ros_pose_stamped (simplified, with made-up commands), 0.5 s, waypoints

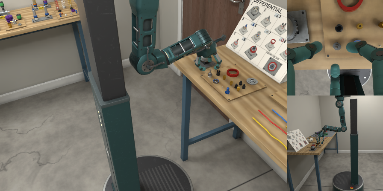R 399 95 71, 30 9 -95, -47 -85 -24, 49, tips 0 -35 153, 28 16 153, -28 16 153. Base. Camera -255 -895 830, 23 75 -63, 94 -35 -6
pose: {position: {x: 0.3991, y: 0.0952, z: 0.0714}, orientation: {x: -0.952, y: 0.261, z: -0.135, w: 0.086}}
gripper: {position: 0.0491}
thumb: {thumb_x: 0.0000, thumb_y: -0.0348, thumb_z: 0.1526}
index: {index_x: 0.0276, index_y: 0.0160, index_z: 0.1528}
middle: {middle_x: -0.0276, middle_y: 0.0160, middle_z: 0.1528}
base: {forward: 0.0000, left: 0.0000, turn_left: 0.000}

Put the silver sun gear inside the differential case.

pose: {position: {x: 0.4079, y: 0.0972, z: 0.0507}, orientation: {x: -0.969, y: 0.247, z: -0.004, w: 0.002}}
gripper: {position: 0.0208}
thumb: {thumb_x: 0.0000, thumb_y: -0.0204, thumb_z: 0.1526}
index: {index_x: 0.0153, index_y: 0.0083, index_z: 0.1525}
middle: {middle_x: -0.0153, middle_y: 0.0083, middle_z: 0.1525}
base: {forward: -0.0001, left: 0.0000, turn_left: 0.000}
